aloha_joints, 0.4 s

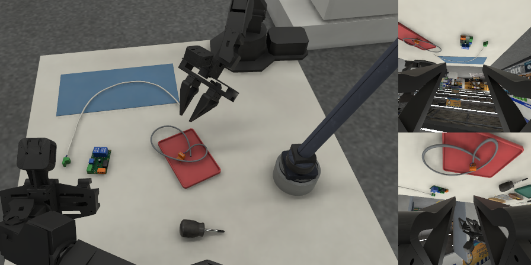R joints 74 -6 136 -81 22 100, 245 -112 111, 55 54 -64, -70 71 -1, 27. L joints 29 28 80 56 59 -89, 466 78 146, -6 -79 -62, 100 -5 -2, 56. Camera 251 448 735, -4 -63 -78, -100 5 1
[0.507, 0.486, 1.404, 0.978, 1.037, -1.545, 0.85, 1.286, -0.106, 2.372, -1.418, 0.390, 1.739, 0.41]

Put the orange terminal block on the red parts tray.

done
